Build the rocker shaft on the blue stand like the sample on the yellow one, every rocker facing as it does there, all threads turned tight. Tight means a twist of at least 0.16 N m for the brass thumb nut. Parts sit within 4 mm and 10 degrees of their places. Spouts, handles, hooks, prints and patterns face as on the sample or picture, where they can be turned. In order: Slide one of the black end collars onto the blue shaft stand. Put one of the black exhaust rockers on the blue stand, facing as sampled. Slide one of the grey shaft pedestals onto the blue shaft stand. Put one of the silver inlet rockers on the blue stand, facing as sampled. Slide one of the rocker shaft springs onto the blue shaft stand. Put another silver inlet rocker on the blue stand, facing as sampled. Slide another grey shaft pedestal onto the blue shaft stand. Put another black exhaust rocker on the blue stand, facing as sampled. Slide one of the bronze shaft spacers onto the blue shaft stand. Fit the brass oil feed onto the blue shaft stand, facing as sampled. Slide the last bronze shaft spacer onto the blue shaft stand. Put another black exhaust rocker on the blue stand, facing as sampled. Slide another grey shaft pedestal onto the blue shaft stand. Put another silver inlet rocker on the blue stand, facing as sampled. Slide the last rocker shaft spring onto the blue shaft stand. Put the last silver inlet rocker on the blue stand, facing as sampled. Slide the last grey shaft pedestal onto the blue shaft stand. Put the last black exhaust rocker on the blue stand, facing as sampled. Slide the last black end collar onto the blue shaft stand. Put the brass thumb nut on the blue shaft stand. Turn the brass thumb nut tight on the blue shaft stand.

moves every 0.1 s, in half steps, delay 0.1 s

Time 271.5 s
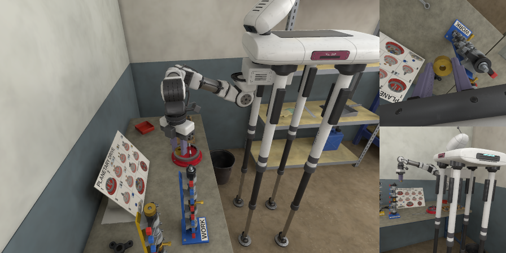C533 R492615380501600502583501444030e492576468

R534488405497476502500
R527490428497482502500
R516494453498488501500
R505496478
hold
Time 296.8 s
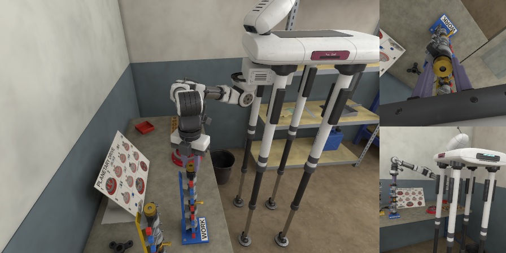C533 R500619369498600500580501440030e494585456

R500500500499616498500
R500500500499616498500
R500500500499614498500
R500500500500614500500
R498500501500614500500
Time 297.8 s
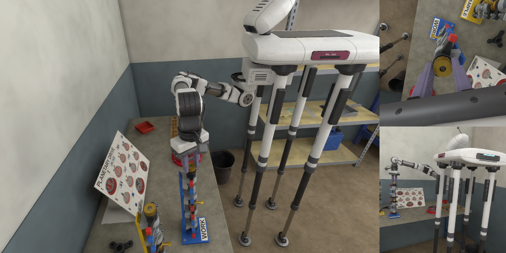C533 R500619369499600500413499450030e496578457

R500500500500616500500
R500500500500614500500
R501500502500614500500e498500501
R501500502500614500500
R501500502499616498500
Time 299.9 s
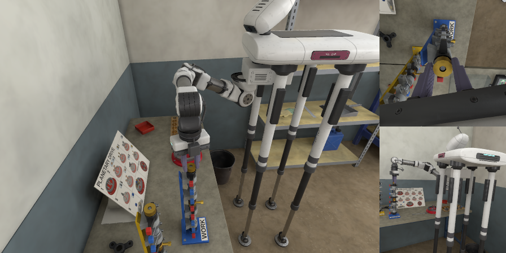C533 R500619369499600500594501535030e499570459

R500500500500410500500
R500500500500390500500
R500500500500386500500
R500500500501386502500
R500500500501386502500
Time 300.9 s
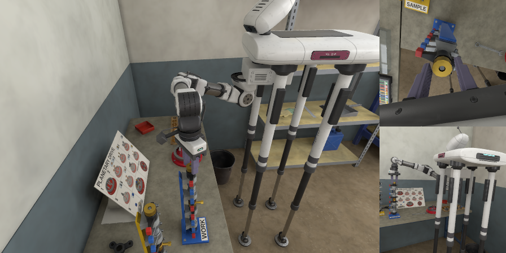C533 R500619369499600500439499579039e495579457

R500500500501384502500
R500500500501384502500
R500500500500386500500
R500500500500386500500
R500500500500386500500
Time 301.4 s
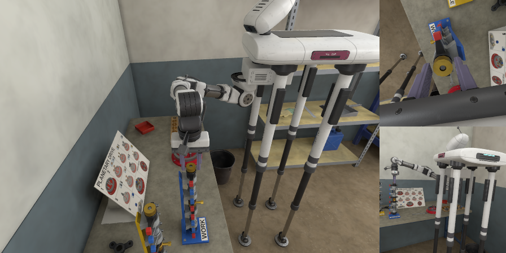C533 R500619369499600500401499487039e494583456

R500500500500386500500
R500500500500386500500
R500502500501384502500e499504498
R500500500501384502500e501494502
R500500500500386500500
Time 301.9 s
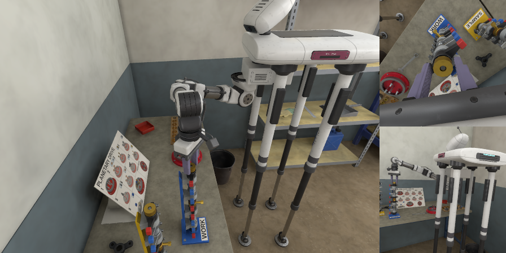C533 R500619369498600500461500408039e494586456

R500500500500386500500
R500500500500386500500
R500500500501386502500
R500500500501386502500e504488502
R500500500501386502500
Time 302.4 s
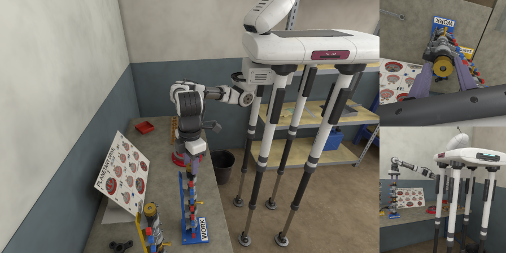C533 R500619369499600500558501419039e493587455

R498498501500386500500
R500500500502392499461
R499502498500432500500
R500502500500484500500
R500500500500546500500
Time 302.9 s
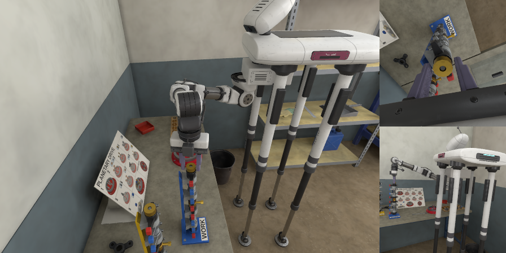C533 R500619369499600500599501486039e493587455

R500498500500590500500
R500498500500610500500
R500498500500614500500
R500498500500616500500
R500498500500616500500
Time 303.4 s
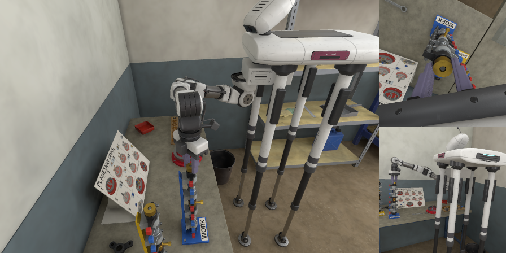C533 R500619369499600500556501417031e494585456

R500498500499614498500
R500498500499614498500
R500498500500616500500
R500498500500616500500
R500498500500614500500
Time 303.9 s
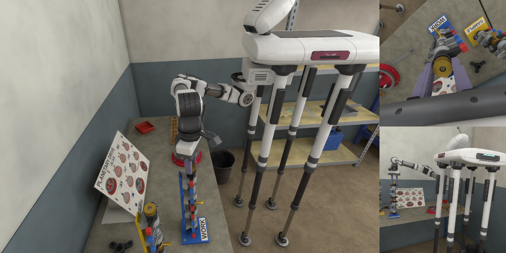C533 R500619369499600500457500410031e495581457

R500498500500614500500
R500498500500616500500
R500498500500616500500
R500498500500614500500
R500498500498614501500e501494502
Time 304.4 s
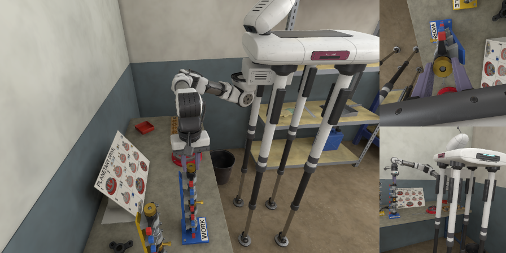C533 R500619369499600500400499491031e496576458

R500498500498614501500
R500498500499616498500
R501500502499616498500e497504499
R500500500500614500500
R500500500500614500500
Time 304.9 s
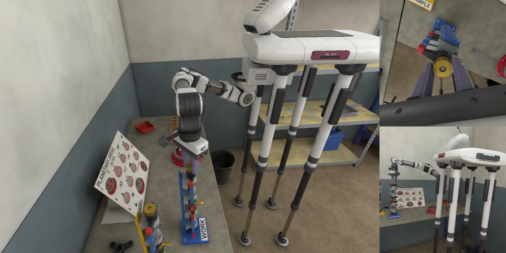C533 R500619369499600500441499581031e497575458

R500500500499616498500e498504501
R500500500499616498500
R500500500499614498500e498502501
R500500500500614500500e496508500
R500500500500616500500
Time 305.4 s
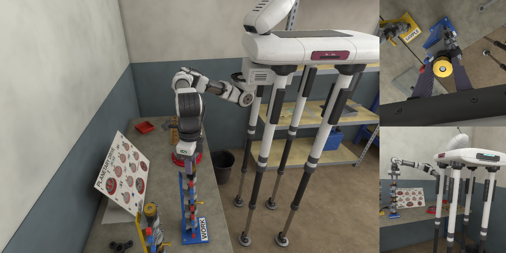C533 R500619369499600500539500592031e497575458

R500500500500496500500e500500500
hold
hold
hold
hold
R500500500500522500500
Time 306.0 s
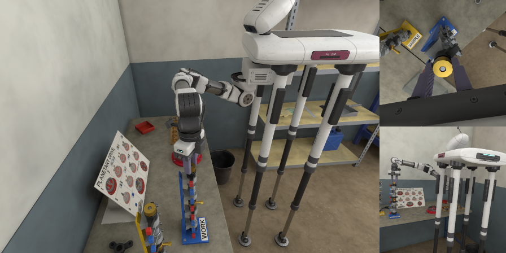C533 R500619369499600500547500588030e497575458

R500500500500540500500
R500500500500534500500
hold
hold
hold
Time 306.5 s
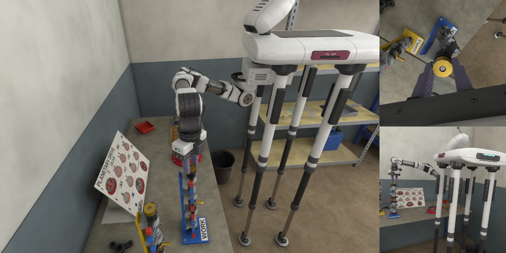C533 R500619369499600500562500578030e497574458

hold
hold
R498500501
hold
hold
R498500501500502500519
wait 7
R500494500
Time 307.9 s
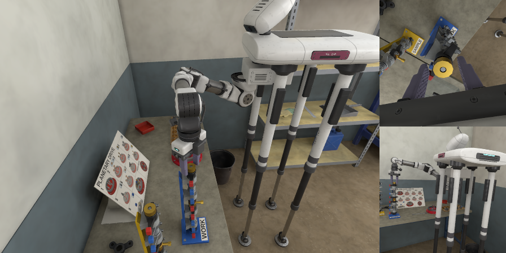C533 R500619369499600501563500578049e497574458

R500482500
R506466510
R519454531e495488522
R528452551e485490542
R532458565e484486554
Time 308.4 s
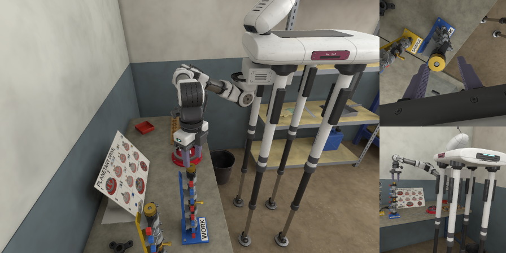C533 R502612373499600500563500578049e497572460

R532468560
R524480544
R513488525
hold
R501500502
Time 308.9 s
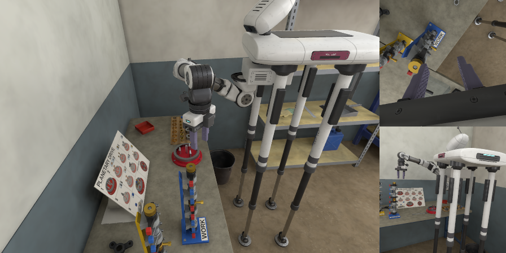C533 R508606384499600500563501578049e495568471

hold
hold
hold
hold
hold
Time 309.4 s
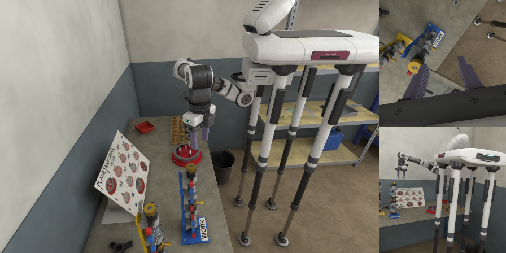C533 R508606384499600500563500578049e495568471

hold
hold
hold
hold
hold
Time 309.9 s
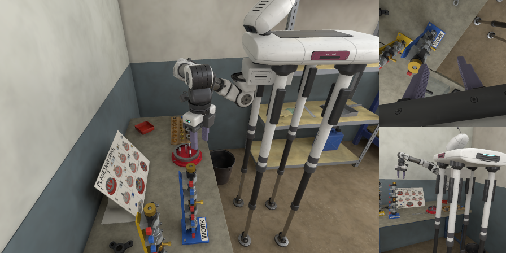C533 R508606384499600500563500578049e495568471

done
